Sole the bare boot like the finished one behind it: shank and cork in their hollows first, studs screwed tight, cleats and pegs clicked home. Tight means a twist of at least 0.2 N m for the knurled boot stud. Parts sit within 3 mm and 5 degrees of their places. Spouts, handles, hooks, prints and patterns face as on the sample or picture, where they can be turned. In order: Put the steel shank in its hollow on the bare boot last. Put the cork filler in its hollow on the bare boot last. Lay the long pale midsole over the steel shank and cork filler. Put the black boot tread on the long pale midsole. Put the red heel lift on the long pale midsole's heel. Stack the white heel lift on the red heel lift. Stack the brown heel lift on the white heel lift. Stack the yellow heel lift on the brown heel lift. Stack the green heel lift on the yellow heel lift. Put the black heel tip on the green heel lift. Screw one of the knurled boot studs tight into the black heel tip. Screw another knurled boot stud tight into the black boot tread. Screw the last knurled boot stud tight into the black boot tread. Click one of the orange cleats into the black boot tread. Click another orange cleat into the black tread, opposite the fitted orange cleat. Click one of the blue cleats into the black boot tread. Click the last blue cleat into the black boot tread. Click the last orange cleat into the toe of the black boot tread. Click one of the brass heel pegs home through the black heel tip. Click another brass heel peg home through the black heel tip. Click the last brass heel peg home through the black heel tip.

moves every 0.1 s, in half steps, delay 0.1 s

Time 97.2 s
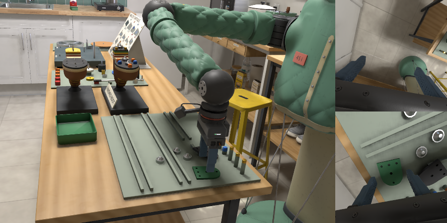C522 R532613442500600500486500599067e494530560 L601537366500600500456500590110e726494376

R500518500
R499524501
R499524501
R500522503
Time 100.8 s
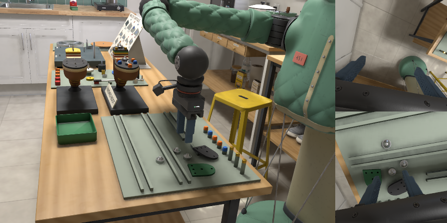C522 R518604457500600500467500595052e490527579 L601537366500600500456500590110e727494376

R542532452500524500500
R546536450500522500500
R542530458500516500500
R530520471
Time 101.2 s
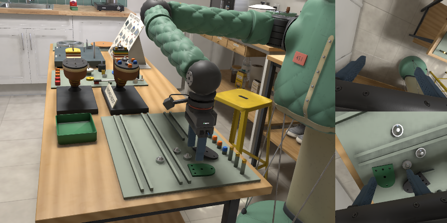C522 R526611448500600501481499598067e491530569 L601537365500600500456500590110e726494376

R518510484
R508504494
hold
hold
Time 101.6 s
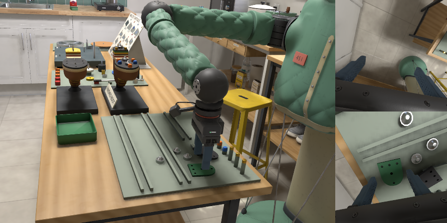C522 R529613445500600501483499598067e493532563 L601537366500600500456500590110e726494376

hold
R501508501499502501500
R500518503
R500526503
R500524503
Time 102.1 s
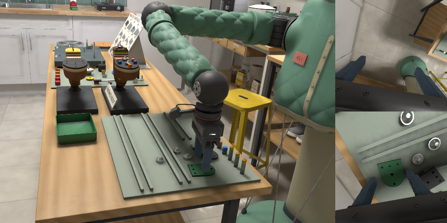C522 R529616445499600500484500599067e493534563 L601537365500600500456500590110e726494376

R502520504
R500514503
R500508503
hold
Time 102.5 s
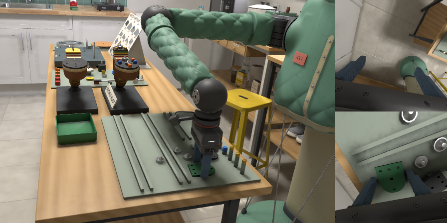C522 R529621445499600500484500599067e493536562 L601537366500600500456500590110e726494376

hold
R501496501499500499483
hold
hold
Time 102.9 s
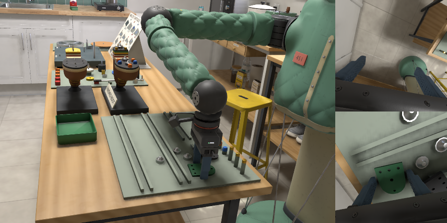C522 R529621445500600500483500599062e493536563 L601537366500600500456500590110e726494376

hold
hold
R500496503500500500492
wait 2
R501486501
R500470503
R499454507500498500500e503474497
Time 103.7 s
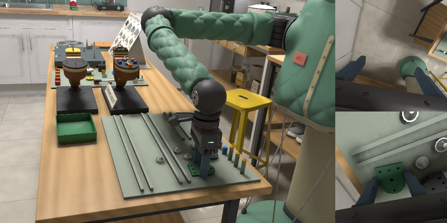C522 R529620445500600500484500599057e493536563 L601537366500600500456500590110e726494376

R492446514500494500500e500474506
R473442535500486500500e493476534
R451448558500478500500
R432446579500472500500
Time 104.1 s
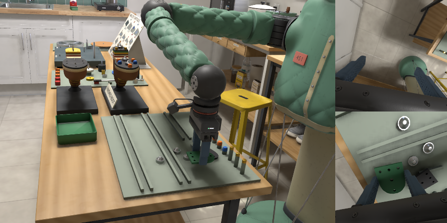C522 R526610448500600500479500598057e492530567 L601537365500600500456500590110e726494376

R425448589500468500500
R421450593500468500500
R422450592500468500500e493484592
R421448590501468501500
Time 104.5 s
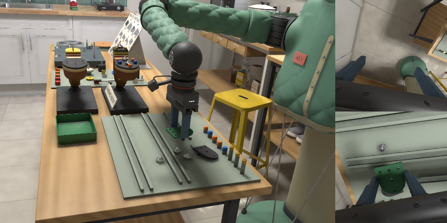C522 R509599467500600499455501589057e488524594 L601537366500600500456500590110e727494376

R421450590501468501500
R421452593500468500500
R420450595500466500500
R421450593500466500500e510492580
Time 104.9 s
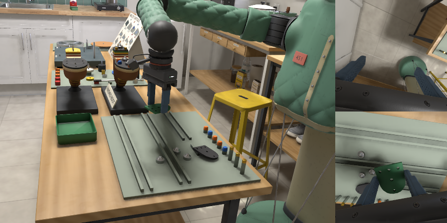C522 R492589486500600499435501576057e489522616 L601537365500600500456500590110e727494376

R422450592501468501500e512490575
R421450590501468501500e514494570
R422450592500468500500e515498566
R422452592500468500500e515500560
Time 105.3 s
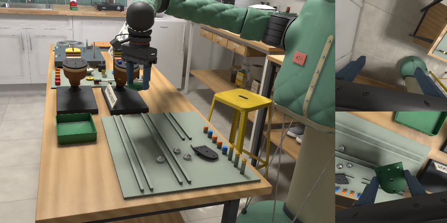C522 R478580503500600500421500561057e492520629 L601537366500600500456500590110e727495376

R421452593500468500500e516498556
R418452593500468500500
R421456593501468501500
R420462595501466501500
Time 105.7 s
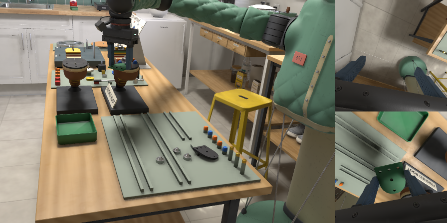C522 R459569525500600499408501538057e497520647 L601537366500600500456500590110e727495376

R418468596500466500500e513506536
R417472598500468500500e514502535
R416476599501468501500e514502532
R417480598501468501500e509506522
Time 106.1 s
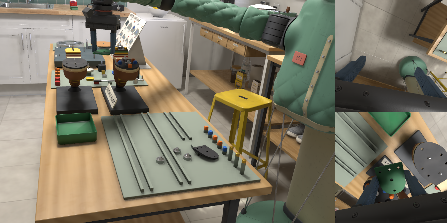C522 R442563545501600500401501515057e501520657 L601537366500600500456500590110e727495376

R416480599500466500500e506508517
R417484598499468501500e503506511
R417488598500468503500
R422504592501468501500
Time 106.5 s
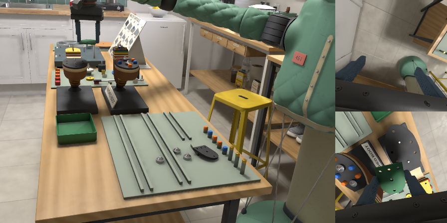C522 R424560565501600499400500491057e504521663 L601537366500600500456500590110e727495376

R431522583501472501500
R443532567501478501500
R458532551500486500500
R474524531
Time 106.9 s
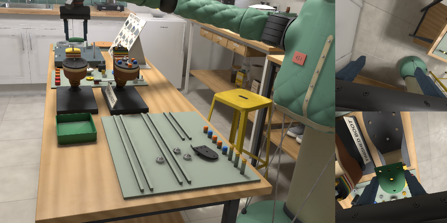C522 R410564581500600500404500473057e504525664 L600537366500600500456500590110e727495376

R487512520500498503500
R495502509
hold
R503498500
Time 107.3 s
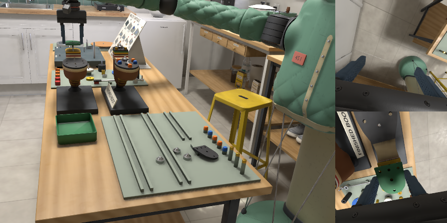C522 R407567585500600500404500471057e504526665 L600537366500600500456500590110e727495376

hold
hold
hold
R501504501499500499500
R500510503
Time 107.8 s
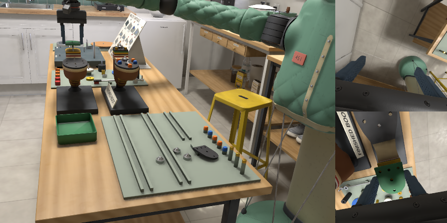C522 R407568584500600500404500471057e504526665 L600537366500600500456500590110e727495376

R500512503
R501512501
R501514501
R501516501e493502488
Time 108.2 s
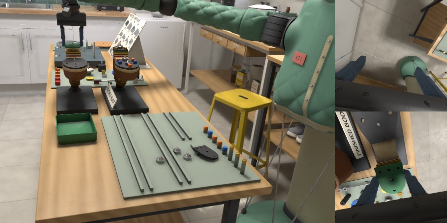C522 R407571584500600500404500471057e504527665 L601537366500600500456500590110e727495376

R501512501
R501510501500500500510
R501506501
hold
